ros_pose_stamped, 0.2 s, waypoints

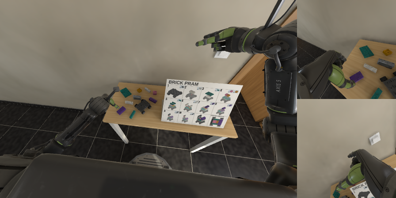R 533 -160 1247, 40 83 -40, 87 -48 -13, 72, tips 15 -12 123, 15 105 124, 6 44 74, -10 40 66, -21 39 60. L 434 274 880, 27 -23 -93, -64 -77 0, 50, tips 15 -2 124, 15 -91 125, 6 -44 74, -10 -40 66, -22 -39 60. Base. Camera 95 8 1423, 59 7 -81, 11 -99 0
right_pose: {position: {x: 0.5335, y: -0.1598, z: 1.2471}, orientation: {x: -0.737, y: -0.395, z: -0.442, w: 0.324}}
right_gripper: {position: 0.0718}
right_thumb: {thumb_x: 0.0151, thumb_y: -0.0123, thumb_z: 0.1230}
right_index: {index_x: 0.0150, index_y: 0.1054, index_z: 0.1237}
right_middle: {middle_x: 0.0062, middle_y: 0.0435, middle_z: 0.0744}
right_ring: {ring_x: -0.0101, ring_y: 0.0398, ring_z: 0.0658}
right_little: {little_x: -0.0214, little_y: 0.0390, little_z: 0.0596}
left_pose: {position: {x: 0.4336, y: 0.2744, z: 0.8802}, orientation: {x: 0.925, y: -0.333, z: 0.170, w: 0.062}}
left_gripper: {position: 0.0500}
left_thumb: {thumb_x: 0.0146, thumb_y: -0.0024, thumb_z: 0.1243}
left_index: {index_x: 0.0152, index_y: -0.0913, index_z: 0.1255}
left_middle: {middle_x: 0.0061, middle_y: -0.0435, middle_z: 0.0738}
left_ring: {ring_x: -0.0101, ring_y: -0.0403, ring_z: 0.0659}
left_little: {little_x: -0.0215, little_y: -0.0387, little_z: 0.0596}
base: {forward: 0.0000, left: 0.0000, turn_left: 0.000}

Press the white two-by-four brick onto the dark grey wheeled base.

right_pose: {position: {x: 0.5337, y: -0.1604, z: 1.2470}, orientation: {x: -0.737, y: -0.395, z: -0.443, w: 0.324}}
right_thumb: {thumb_x: 0.0149, thumb_y: -0.0120, thumb_z: 0.1231}
right_index: {index_x: 0.0149, index_y: 0.1057, index_z: 0.1242}
right_middle: {middle_x: 0.0060, middle_y: 0.0431, middle_z: 0.0747}
right_ring: {ring_x: -0.0100, ring_y: 0.0398, ring_z: 0.0658}
right_little: {little_x: -0.0206, little_y: 0.0389, little_z: 0.0595}
left_pose: {position: {x: 0.4337, y: 0.2740, z: 0.8802}, orientation: {x: 0.925, y: -0.333, z: 0.170, w: 0.062}}
left_gripper: {position: 0.0501}
left_thumb: {thumb_x: 0.0147, thumb_y: -0.0026, thumb_z: 0.1243}
left_index: {index_x: 0.0155, index_y: -0.0918, index_z: 0.1254}
left_middle: {middle_x: 0.0061, middle_y: -0.0436, middle_z: 0.0740}
left_ring: {ring_x: -0.0102, ring_y: -0.0403, ring_z: 0.0656}
left_little: {little_x: -0.0213, little_y: -0.0387, little_z: 0.0597}
base: {forward: 0.0024, left: 0.0051, turn_left: -0.043}
